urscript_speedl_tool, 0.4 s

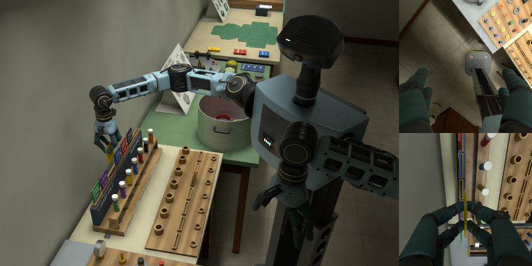R -329 908 1139, 2 100 -2, 98 -2 -19, 0, tips 18 -6 129, 19 6 130, -19 6 130, -19 -7 130. L 201 664 577, 0 100 0, -59 0 81, 112, tips 19 66 131, 19 -66 131, -19 -66 131, -19 66 131. Base. Camera 1189, 1 59 81, 100 -2 0

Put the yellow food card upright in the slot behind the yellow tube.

speedl(in_tool([0.009, -0.011, 0.117, -0.01, 0.01, 0.00]), a=5) # right
rq_move(254) # right
set_thumb([0.000, 0.000, 0.000]) # right
set_index([0.000, 0.000, 0.000]) # right
set_middle([0.000, 0.000, 0.000]) # right
set_ring([0.000, 0.000, 0.000]) # right
speedl(in_tool([0.001, 0.001, 0.000, 0.00, 0.00, 0.00]), a=5) # left
rq_move(0) # left
set_thumb([0.000, 0.000, 0.000]) # left
set_index([0.000, 0.000, 0.000]) # left
set_middle([0.000, 0.000, 0.000]) # left
set_ring([0.000, 0.000, 0.000]) # left
set_base([0.000, 0.000, 0.000])
